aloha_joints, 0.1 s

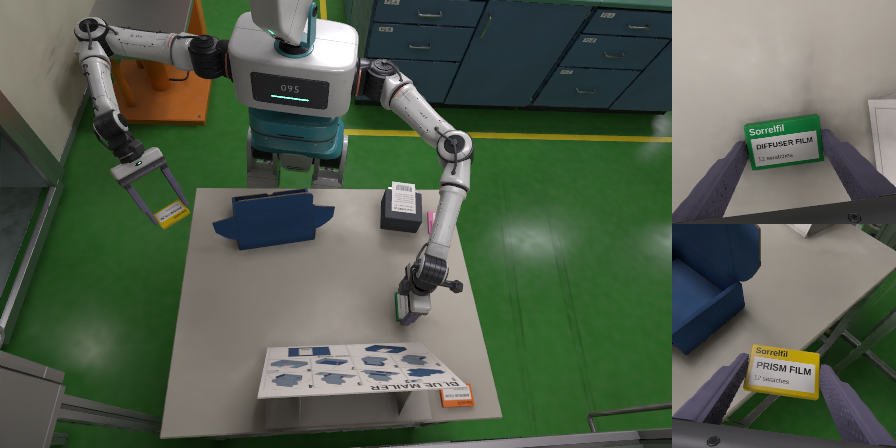R joints 89 97 -97 125 103 -46 -28, 413 -304 920, 43 48 -77, 75 -67 0, 84. L joints 96 41 -122 58 -70 69 -74, 576 390 814, 0 0 -100, 100 7 0, 88. Torso joints 333. Base. Camera 961 120 1885, -51 4 -86, -8 99 9
[1.677, 0.716, -2.126, 1.014, -1.226, 1.207, -1.292, 0.69, 1.557, 1.696, -1.701, 2.186, 1.795, -0.809, -0.488, 0.66, 0.333, 0.000, 0.000, 0.000]

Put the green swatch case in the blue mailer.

[1.677, 0.716, -2.126, 1.014, -1.225, 1.207, -1.292, 0.63, 1.557, 1.697, -1.701, 2.186, 1.796, -0.809, -0.489, 0.63, 0.333, 0.000, 0.000, 0.000]
